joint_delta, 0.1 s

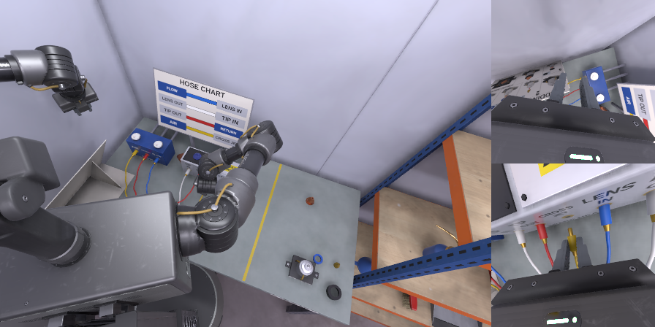R joints 76 39 -124 125 -54 -59 22, 409 -264 58, 43 -2 -90, -52 -83 -23, 14. L joints 124 5 -122 91 -72 11 18, 615 138 399, 36 22 -91, 48 -88 -2, 27. Torso joints 888. Base. Camera -106 -240 1063, 51 -19 -84, -22 -97 9

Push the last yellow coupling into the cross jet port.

R501507503495511506482486 B500500500
